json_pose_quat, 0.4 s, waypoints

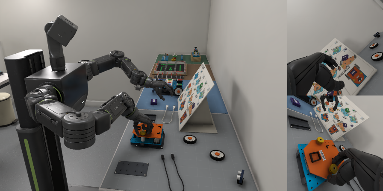R 448 -52 76, 1 1 -100, 86 50 1, 32, tips 12 17 104, 20 62 105, 5 62 105, -8 34 51, -18 33 47. L 542 220 145, 57 -10 -82, -81 13 -58, 42, tips 13 -12 104, 20 -67 105, 5 -67 105, -8 -34 55, -18 -33 50. Base. Camera 606 -979 645, -15 91 -38, 99 16 -1
{"right": {"position": [0.448, -0.052, 0.076], "rotation": [0.001, 0.499, 0.867, 0.007], "gripper": 0.032, "thumb": [0.012, 0.017, 0.104], "index": [0.020, 0.062, 0.105], "middle": [0.005, 0.062, 0.105], "ring": [-0.008, 0.034, 0.051], "little": [-0.018, 0.033, 0.047]}, "left": {"position": [0.542, 0.220, 0.145], "rotation": [0.194, -0.617, 0.726, -0.233], "gripper": 0.042, "thumb": [0.013, -0.012, 0.104], "index": [0.020, -0.067, 0.105], "middle": [0.005, -0.067, 0.105], "ring": [-0.008, -0.034, 0.055], "little": [-0.018, -0.033, 0.050]}, "base": [0.000, 0.000, 0.000]}

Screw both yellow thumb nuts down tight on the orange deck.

{"right": {"position": [0.449, -0.052, 0.076], "rotation": [0.002, 0.374, 0.927, 0.005], "gripper": 0.033, "thumb": [0.012, 0.016, 0.104], "middle": [0.006, 0.062, 0.105], "ring": [-0.008, 0.034, 0.055], "little": [-0.018, 0.032, 0.049]}, "left": {"position": [0.514, 0.168, 0.132], "rotation": [0.158, -0.706, 0.672, -0.158], "gripper": 0.030, "thumb": [0.013, -0.016, 0.104], "index": [0.020, -0.062, 0.105], "middle": [0.005, -0.062, 0.105], "ring": [-0.008, -0.033, 0.055], "little": [-0.018, -0.033, 0.051]}}
